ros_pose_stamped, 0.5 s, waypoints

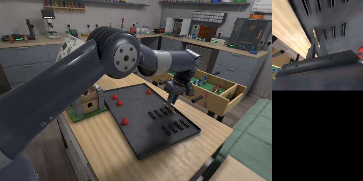R 734 50 55, 4 20 -98, -98 19 0, 17. Base. Camera 238 -267 429, 56 66 -50, 78 -62 6
pose: {position: {x: 0.7339, y: 0.0499, z: 0.0555}, orientation: {x: -0.633, y: 0.767, z: 0.067, w: 0.079}}
gripper: {position: 0.0175}
base: {forward: 0.0000, left: 0.0000, turn_left: 0.000}

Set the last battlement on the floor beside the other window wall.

pose: {position: {x: 0.7332, y: 0.0501, z: 0.0294}, orientation: {x: -0.633, y: 0.767, z: 0.067, w: 0.079}}
